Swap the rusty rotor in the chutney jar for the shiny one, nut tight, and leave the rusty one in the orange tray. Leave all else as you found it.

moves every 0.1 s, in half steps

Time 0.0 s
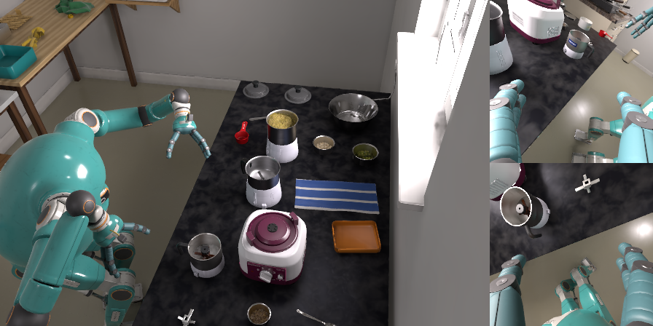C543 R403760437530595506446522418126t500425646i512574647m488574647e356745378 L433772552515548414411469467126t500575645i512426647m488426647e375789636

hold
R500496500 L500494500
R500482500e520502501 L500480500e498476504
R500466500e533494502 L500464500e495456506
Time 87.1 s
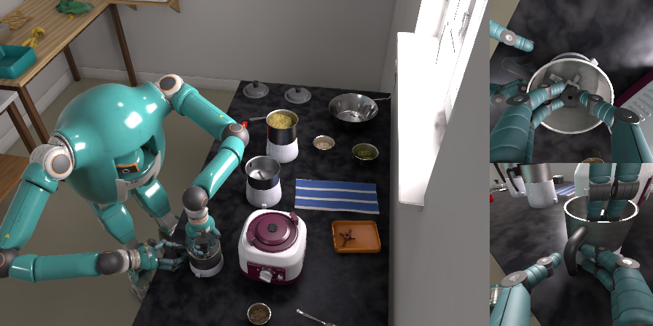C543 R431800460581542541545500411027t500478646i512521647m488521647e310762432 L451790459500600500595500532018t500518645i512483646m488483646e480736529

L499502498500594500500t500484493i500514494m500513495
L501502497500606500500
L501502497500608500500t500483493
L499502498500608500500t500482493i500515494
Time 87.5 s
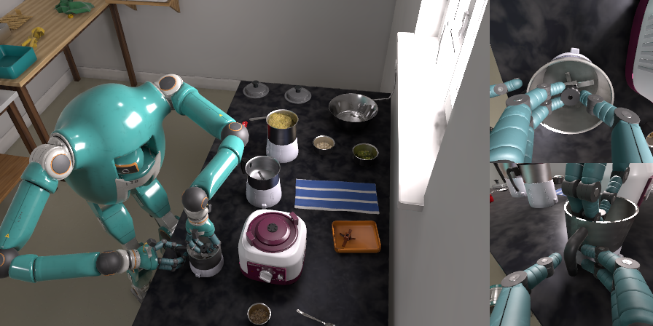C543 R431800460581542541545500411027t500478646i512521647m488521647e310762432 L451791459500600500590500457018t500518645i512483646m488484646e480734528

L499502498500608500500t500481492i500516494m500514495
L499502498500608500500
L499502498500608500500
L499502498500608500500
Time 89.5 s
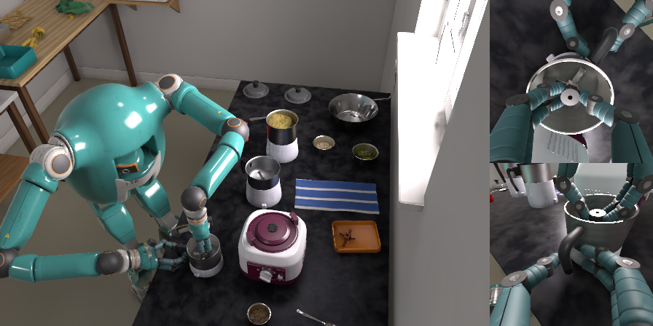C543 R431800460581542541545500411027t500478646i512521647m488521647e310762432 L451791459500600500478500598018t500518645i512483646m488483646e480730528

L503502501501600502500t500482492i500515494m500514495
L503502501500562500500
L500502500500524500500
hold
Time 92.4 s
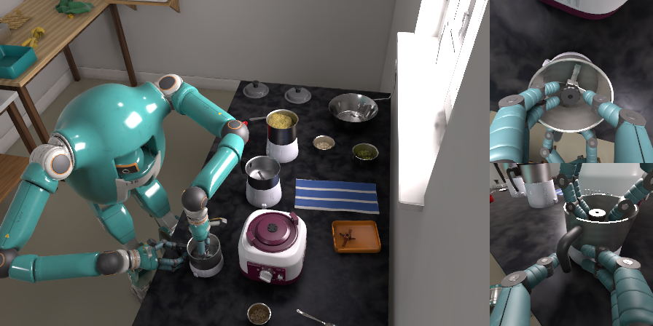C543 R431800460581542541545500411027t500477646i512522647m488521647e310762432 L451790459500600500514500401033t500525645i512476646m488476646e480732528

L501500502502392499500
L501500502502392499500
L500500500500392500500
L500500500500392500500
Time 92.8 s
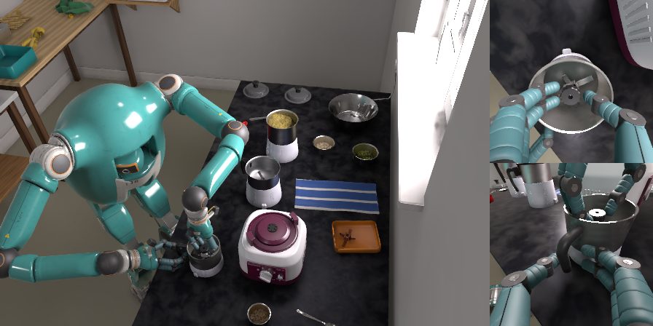C543 R431800460581542541545500411027t500477646i512522647m488521647e310762432 L451790459500600500581500441032t500525645i512476646m488476646e480733528

L501500502502392499500
L501502502502392499500
L500500500499392498500
L498500501499400498500
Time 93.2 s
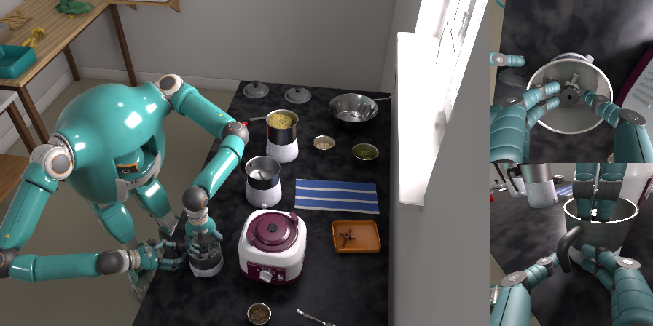C543 R431800460581542541545500411027t500477646i512522647m488521647e310762432 L451790459500600500598500518033t500525645i512476646m488476646e480734528

L498500501500436500500
L500500500
L500500500500496500500
hold
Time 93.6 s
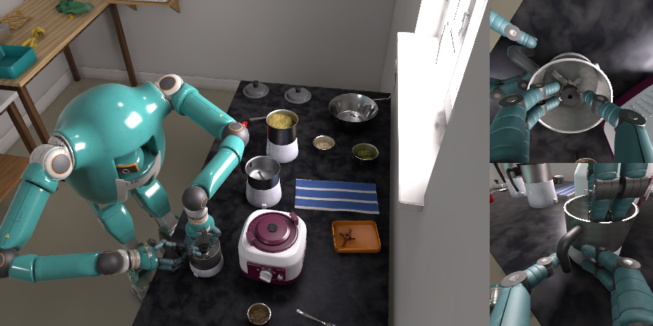C543 R431800460581542541545500411027t500477646i512522647m488521647e310762432 L451790459500600500589500546033t500525645i512476646m488476646e480734529

hold
R501500502500504500500
R502500506500506500500
R503500508500508500500
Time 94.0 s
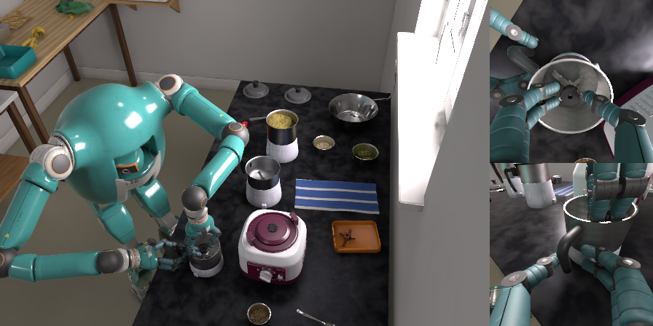C543 R431800460582542539543500410027t500477646i512522647m488521647e310761432 L451790459500600500589500546033t500525645i512476646m488476646e480734529

R502500506500508500500
R502500506500508500500
R501500509500506500500
R501500509500506500500
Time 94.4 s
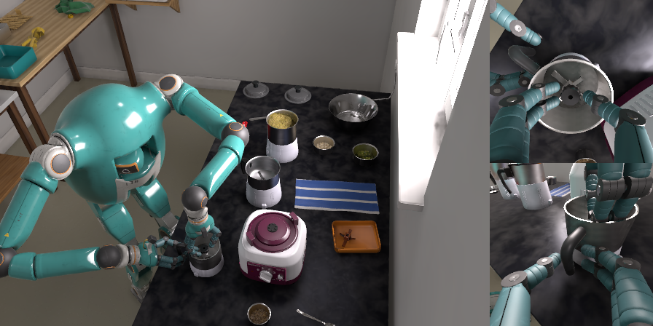C543 R432800462584542534537500407027t500477646i512522647m488521647e310759431 L451790459500600500589500545032t500525645i512476646m488476646e480734529

R502500506500506500500e499506503
R502498503500504500500e498504501
hold
R500500500
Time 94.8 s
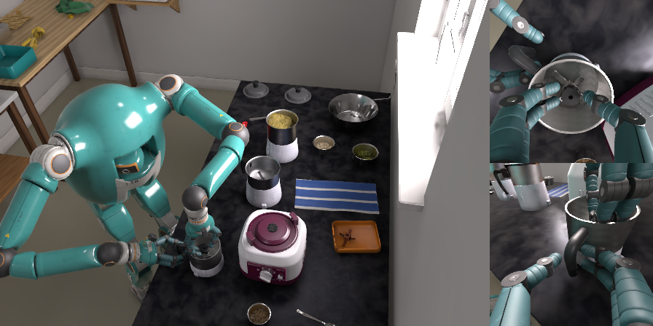C543 R432800462585542531534500406027t500477646i512522647m488521647e310760432 L451790459500600500589500545032t500525645i512476646m488476646e480735529

L500500500t500501501i500499501
Rt500505500i500496500m500495500 Lt500497500i500503500m500504500
R503500501t500506500i500495500m500494500 L502502499500502500500t500496500i500504500
Rt500506500i500495500m500494500 L503502501500504500500t500495500i500505500m500504500
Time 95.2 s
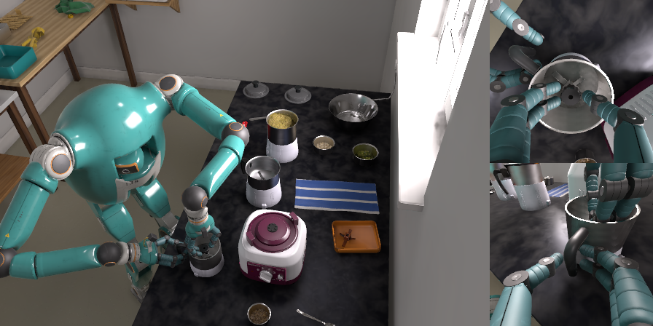C543 R432800462585542531535500406020t500481646i512519647m488518647e310760432 L451790459500600500589500545028t500523645i512478646m488478646e480735529

R506500501t500506500i500495500m500494500 L503502501500504500500t500496500i500505500m500504500
R507500503t500506500i500495500m500494500 L502502499500504500500t500496500i500504500m500504500
R509500503t500506500i500495500m500494500 L500502500500506500500t500493497i500506498m500506498
R509500503t500506500i500495500m500494500 L500500500500510500500t500482493i500514495m500513495
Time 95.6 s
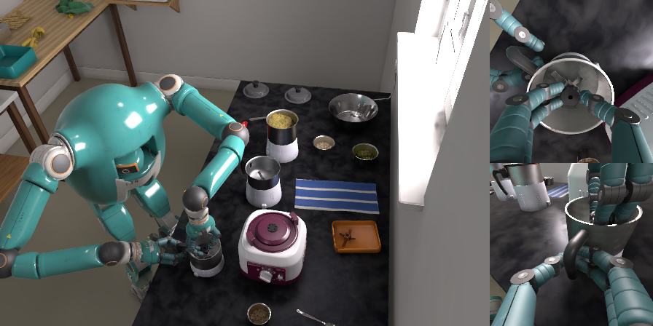C543 R434800463585542531535500406006t500488646i512512646m488511647e311762432 L452791459500600500591500542021t500520645i512482646m488482646e480735529

R509500503t500506499i500495500m500494499 L500500500500526500500t500474487i500519492m500519492
R507500503i500496500m500494499 L499500498500546500500t500476488m500517493
Rt500501500i500496501 L499500498500572500500m500518494
Rt500506497i500497498m500496498 L499498498501592502500t500477489i500517493m500517493
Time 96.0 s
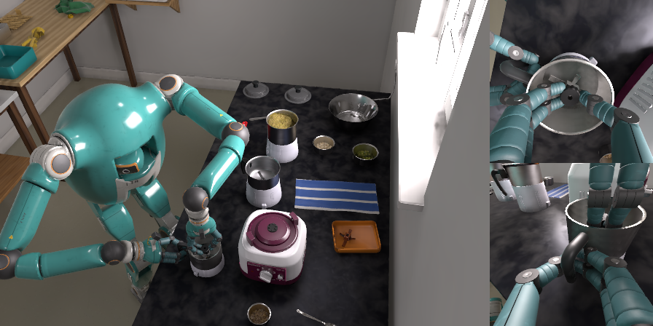C543 R435800464585542531535500406000t500493645i512506646m488505646e312763432 L452791459500600500600500509017t500518644i512483646m488483646e480734529

Rt500519489i500488493m500487493 L499498498501602502500t500478490m500517494
Rt500529480i500479487m500478487 L499500498500604500500
Rt500530478i500478487m500476485 L499500498498606501500i500517494m500516494
Rt500527480 L499500498498606501500t500479491i500516494
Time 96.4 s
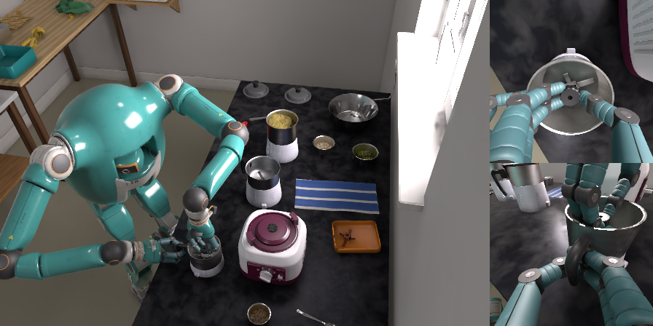C543 R435800464585542531535500406000t500502641i512501643m488500643e312763432 L452791458500600500578500437017t500518644i512483646m488483646e480733528

Rt500524482m500480487 L498500501500606500500
Rt500519487i500485492m500484491 L498500501500606500500
Rt500514491i500489494m500489494 L498500501500604500500t500480491i500515494m500515494
R500500500t500509495i500493497m500493497 L498500501498604501500
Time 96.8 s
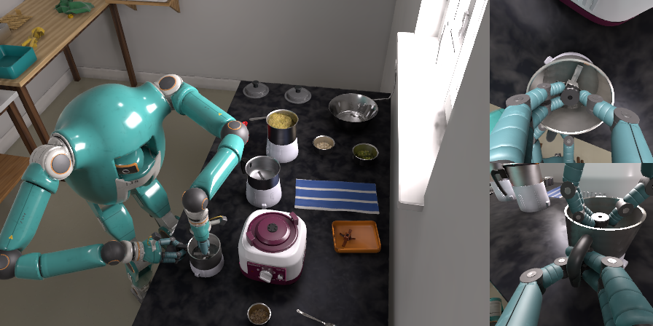C543 R435800463585542531535500406000t500502641i512500643m488499643e312763432 L451791458500600500511500401018t500518644i512483646m488483646e480732528

Rt500507496i500495498m500494498 L498500501498606501500t500481492m500514495
Rt500510494i500493496m500492496 L498500501500606500500
Rt500514492i500489495m500488494 L498500501500606500500
Rt500517489i500486493m500486492 L498500501500606500500
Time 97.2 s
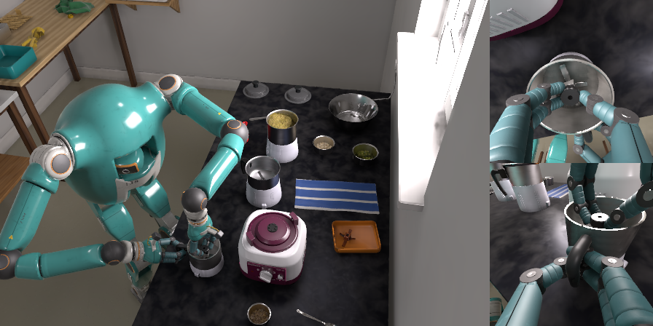C543 R435800463585542531535500406000t500502642i512501644m488500644e312763432 L451791459500600500437500422018t500518645i512483646m488483646e480731528

Rt500519486i500484491m500483490 L499500503498606501500
Rt500522483i500482489m500481488 L501500502498604501500
Rt500524481i500480488m500479487 L501500502500604500500
Rt500520486i500484491m500483490 L501500502500604500500i500514495
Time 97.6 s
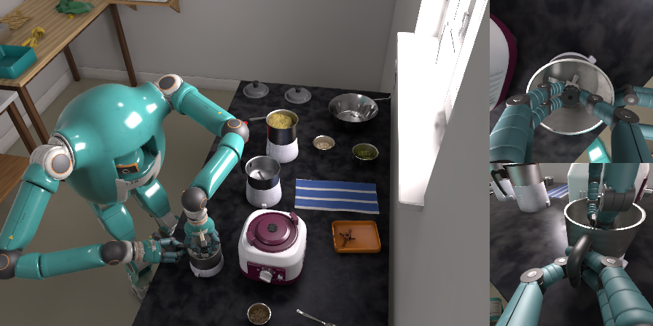C543 R435800463585542531535500406000t500503641i512500643m488498643e312763432 L451791459500600500401500490018t500518645i512483646m488483646e480731528

Rt500515490i500489494m500488493 L501500502501604502500
Rt500523481i500482488m500481487 L501500502501606502500t500482492
Rt500525481i500480488m500480487 L501500502500606500500
L501500502498604501500
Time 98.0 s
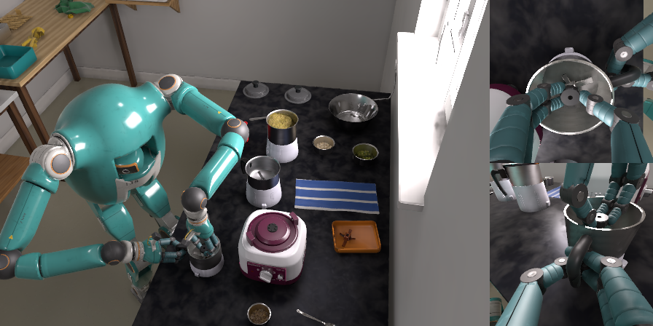C543 R435800463585542531535500406000t500503641i512499643m488498643e312763432 L451791459500600500422500563018t500518645i512483646m488483646e480730528

Ri500481488 L503500501498604501500
Rt500518487i500487492m500485492 L503500501500604500500
Ri500487492m500485491 L503500501500604500500
Rt500519486i500485492m500483490 L503500501500598500500
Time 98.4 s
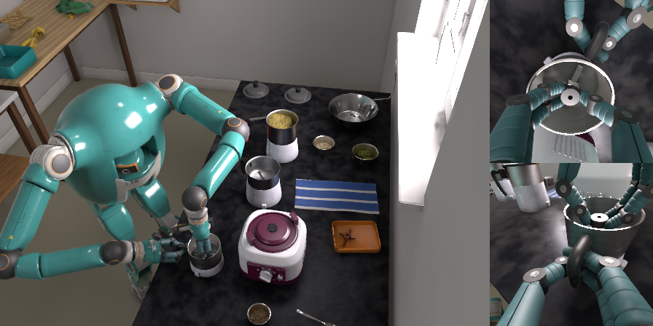C543 R435800463585542531535500406000t500506640i512497642m488497643e313763432 L451791459500600500489500599018t500518645i512483646m488483646e480730529

Rt500521484i500482490m500480488 L503500501500562500500
Rt500488506i500507505m500507504 L502500499500522500500
Rt500521483i500481488m500480487
Rt500523482i500480486m500478486
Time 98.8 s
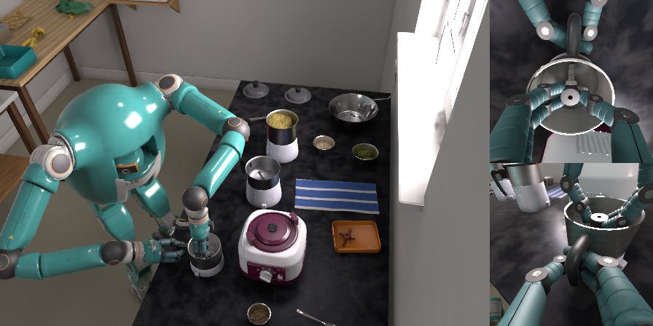C543 R435800463585542531535500406000t500506640i512497644m488496644e313763432 L451791459500600500517500599018t500518645i512483646m488483646e481730529

hold
Rt500521484i500482488
Ri500483489 Lt500486495i500510497m500510497
Lt500495498i500504499m500504499
L502500499500498500500t500501500i500499500m500499500
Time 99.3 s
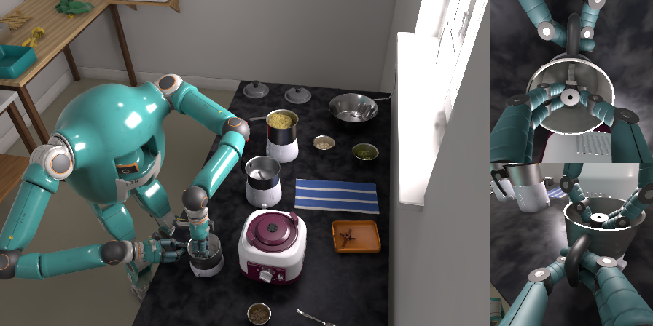C543 R435800463585542531535500406000t500510640i512494641m488494643e313763432 L451791459500600500517500599019t500519645i512483646m488483646e481729529

L502502499500496500500t500502500i500498500m500498500
Rt500520483 L502502499500494500500t500503500i500497500m500497500
L500500500500492500500t500503500i500496500m500496500
Rt500519485m500481488 L498498501500482500500t500503500
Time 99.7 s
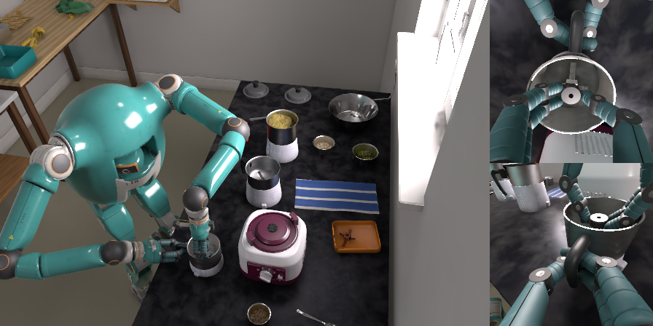C543 R435800463585542531535500406000t500510639i512493641m488493642e313763432 L452791459500600500513500599026t500522645i512480646m488480646e481730529

L498496501502448499500t500501500i500497500m500497500
Rt500519485 L498496501502412499500t500501500m500498500
L498498501500396500500t500501500i500498500m500498500
Rt500515488i500487492m500485490 L500500500500392500500i500499500
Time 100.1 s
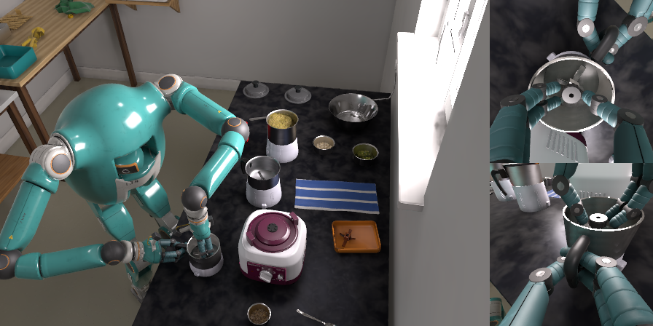C543 R435800463585542531535500406000t500510639i512493641m488493642e312763432 L451790460500600500459500591030t500524645i512477646m488478646e480730529

Rt500511492i500491495m500489493 L500500500500392500500m500498500
Rt500506496i500495498m500493496 L499500498500392500500m500497500
Rt500504497i500496498m500494497 L502502499500392500500m500497501
Rt500505497i500496498m500494497 L502502499500392500500i500498500
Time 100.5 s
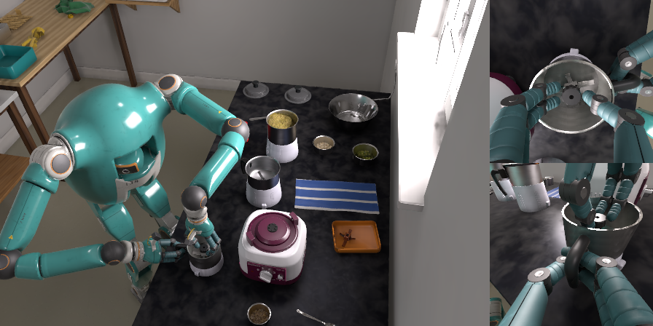C543 R435800463585542531535500406000t500509640i512495643m488494643e312763432 L451790459500600500406500533031t500525645i512478646m488476646e480730529

Rt500506496 L502500499502392499500
Rt500507495i500494497m500492496 L502500499502392499500
Rt500508495 L502500499500392500500i500497501m500500499
Rt500509495i500492496m500491495 L502502499500392500500m500501500
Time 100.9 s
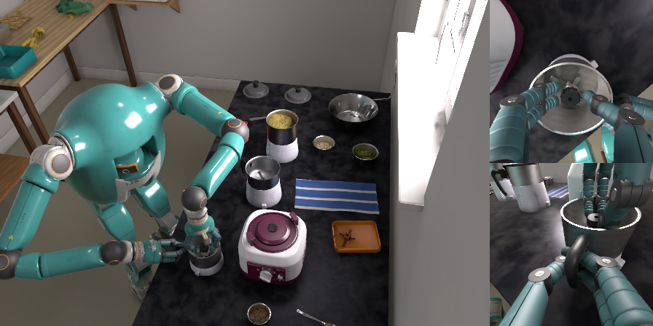C543 R435800463585542531535500406000t500509640i512495643m488494643e313763432 L451790459500600500411500455032t500525645i512477646m488475647e480731528

Rt500507496i500494497m500492496 L502500499500392500500i500497501m500501500
Rt500505497i500495498m500493497 L500500500500392500500
Ri500495497m500493496 L500500500500392500500i500500499
L502500499500392500500t500501500i500501499
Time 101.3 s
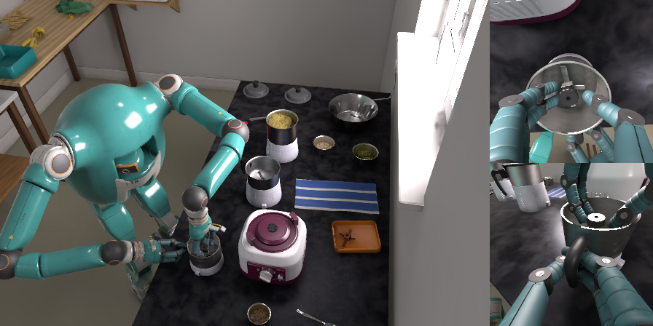C543 R435800463585542531535500406000t500509641i512495643m488494644e312763432 L451790459500600500471500404032t500525645i512475647m488476647e480732528

Rt500506496 L502500499502392499500i500501500
L500500500502392499500
L500500500499394498500
L501500502499394498500
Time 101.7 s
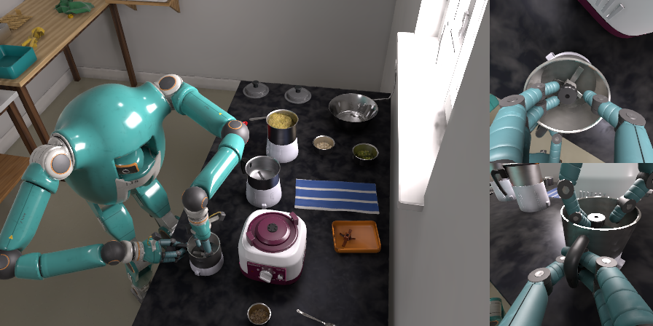C543 R435800463585542531535500406000t500509640i512495643m488494644e312763432 L451790459500600500549500413033t500525645i512475647m488476647e480732528

L501500502500392500500
L501500502501392502500
L500500500500394500500
L501500502502392499500
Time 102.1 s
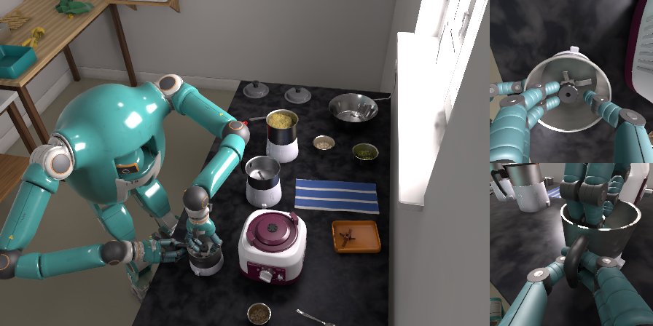C543 R435800463585542531535500406000t500508641i512495643m488494643e312763432 L452790459500600500597500474033t500525645i512475647m488476647e480733529

L499500503502392499500
L500500500500400500500
L500500500500436500500
hold
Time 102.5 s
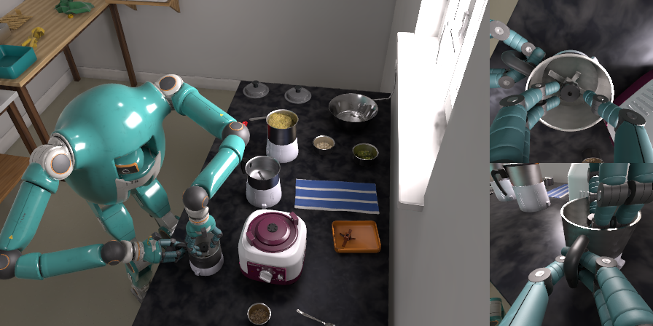C543 R435800464585542531535500406000t500508640i512495643m488494643e312763432 L452790459500600500592500540033t500525645i512475647m488476647e480734529

L500500500500496500500
hold
hold
L498500504
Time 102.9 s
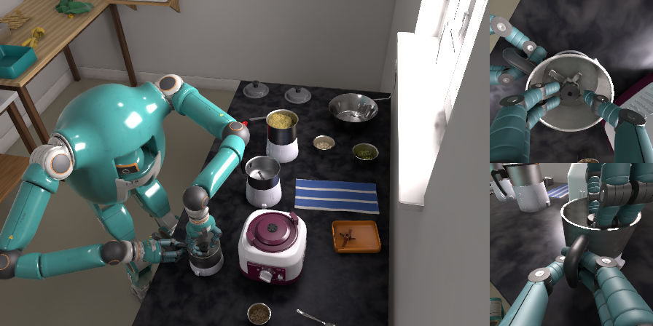C543 R435800463585542531535500406000t500509640i512495643m488494643e312763432 L452790459500600500591500542033t500525645i512475647m488476647e480734529

L497500507
hold
L499500503
hold
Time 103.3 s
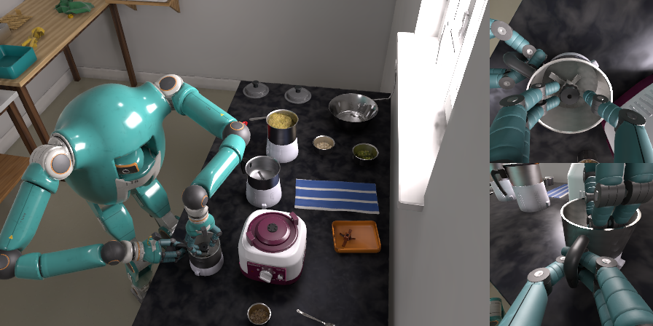C543 R435800463585542531535500406000t500508641i512495643m488494643e312763432 L451790460500600500591500542033t500525645i512475647m488476647e481734529

hold
L500502500500502500500t500497500i500505500m500504500
Lt500496500m500505500
L500502500500502500500i500506500m500505500
L499502498500504500500t500496501i500505500m500505500
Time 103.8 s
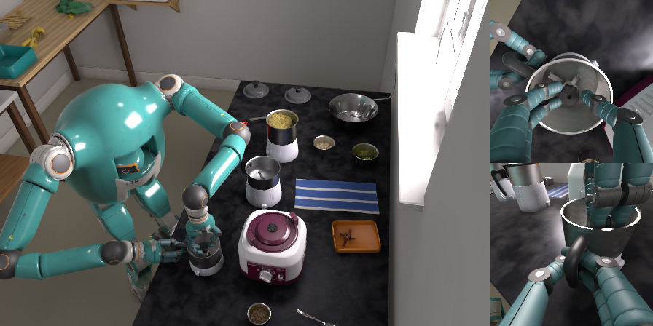C543 R435800463585542531535500406000t500508640i512495643m488494643e312763432 L451791460500600500591500541025t500522645i512480647m488480647e481735530

L500502500500506500500t500496501
L500500500500510500500t500498499i500503499m500502499
L502500499500526500500t500491496i500509497m500508497
L502500499500546500500t500484493i500514495m500513495
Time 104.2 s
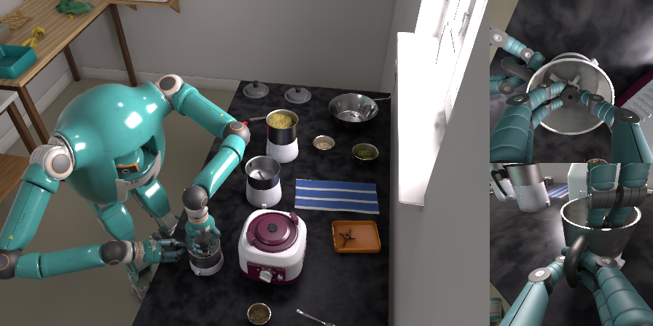C543 R435800463585542531535500406000t500509640i512495643m488494643e312763432 L451791460500600500595500530020t500519645i512482647m488482646e481734529

L502500499500572500500i500513495
L502500499500592500500t500485493i500514494m500512495
L501500497500602500500i500513495
Rt500507496i500494497 L501498497500604500500t500485494
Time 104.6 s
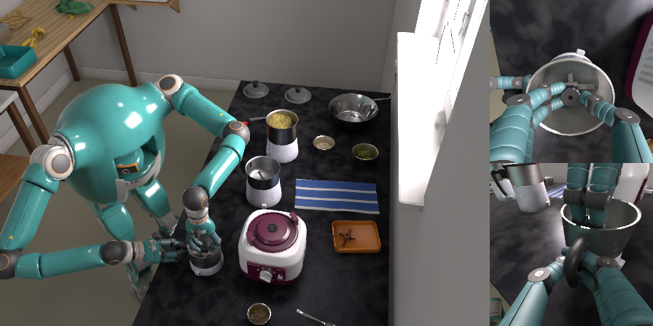C543 R435800463585542531535500406000t500508641i512495643m488494643e313763432 L451791460500600500595500468018t500518644i512483646m488483646e480734529

Rt500507495m500492496 L499498498498604501500t500484493i500515494m500514495
Rt500508494i500493496 L499498498498604501500t500482492
Rt500509494m500491495 L499498498500604500500i500516494
Ri500492495 L499500498500604500500
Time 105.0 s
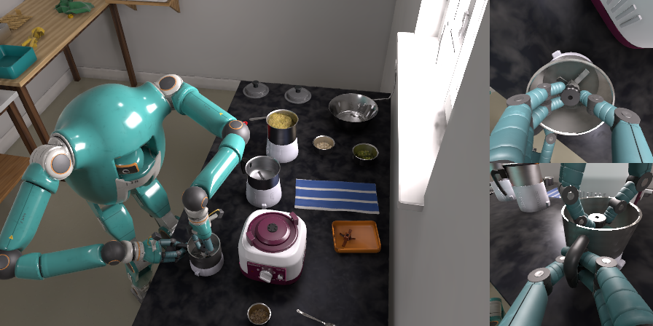C543 R435800463585542531535500406000t500509640i512494643m488494644e313763432 L451791460500600500545500411018t500518644i512483646m488483646e480732529

Rm500490494 L497500499498604501500
Rt500510493i500491495 L497498499498604501500
Rm500489494 L497500499500606500500
Rt500509494i500493496m500491495 L497500499500604500500
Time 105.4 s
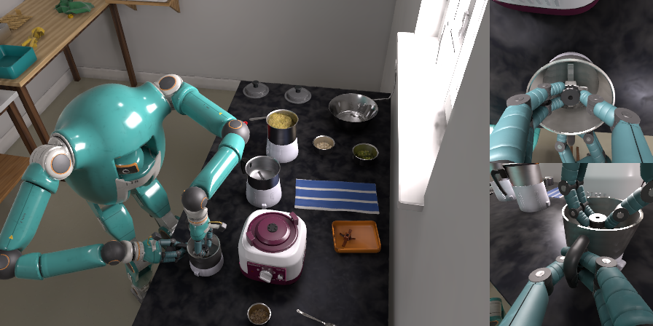C543 R435800463585542531535500406000t500509640i512494643m488494643e312763432 L451791459500600500470500405018t500518644i512484646m488484646e480732528

Rt500505497i500495498m500493497 L498498501500604500500
L498498501500604500500
Rm500493496 L498500501498604501500
Rt500506496 L498500501499604503500
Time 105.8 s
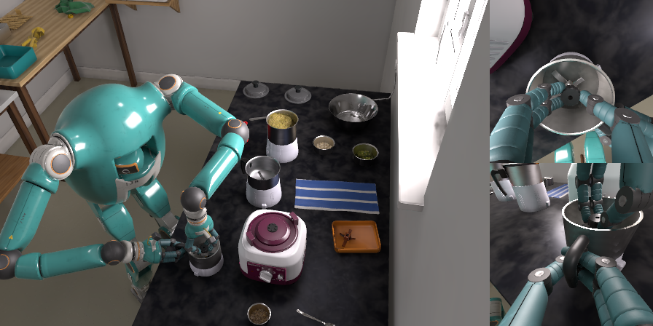C543 R435800463585542531535500406000t500508641i512495643m488494644e312763432 L450791459500600500411500454018t500518644i512484646m488484646e480731528

L499500503501604502500
L499500503500606500500
Ri500495497 L501500502500604500500
L501500502500604500500
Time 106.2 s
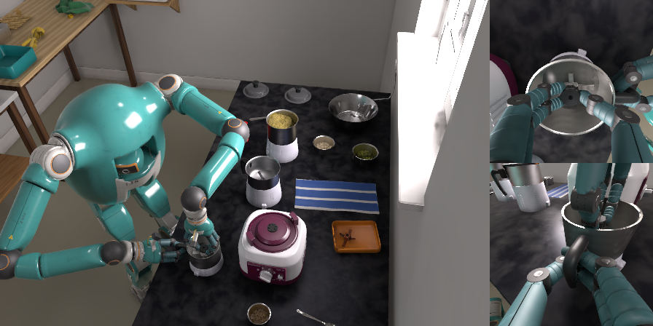C543 R435800463585542531535500406000t500508641i512494643m488494644e312763432 L450791460500600500404500529018t500518644i512484646m488484646e480730528

L501500502498604501500
L503500501499604503500
L502500499501604502500
L502500499500604500500
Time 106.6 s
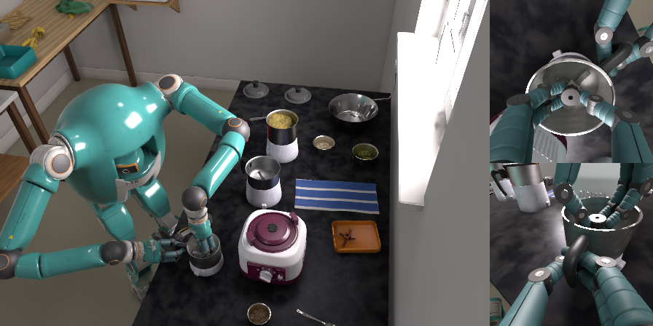C543 R435800463585542531535500406000t500508640i512494643m488494644e312763432 L451791460500600500452500588018t500519644i512484646m488484646e481730529

L502500499500604500500
L502500499500598500500
L502500499500560500500
Rt500507496i500494497m500493496 L500500500500522500500
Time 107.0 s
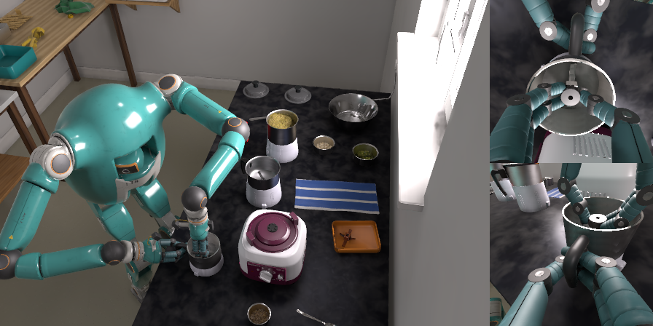C543 R435800463585542531535500406000t500508641i512494643m488494644e313763432 L451791460500600500515500599018t500518644i512484646m488484646e481730529

hold
Rt500508495i500493496m500492495
Rt500506496i500495497m500493496 Lt500487495i500511496m500510496
Lt500496499i500504499m500504499
L500500500500498500500t500501500i500499500m500499500
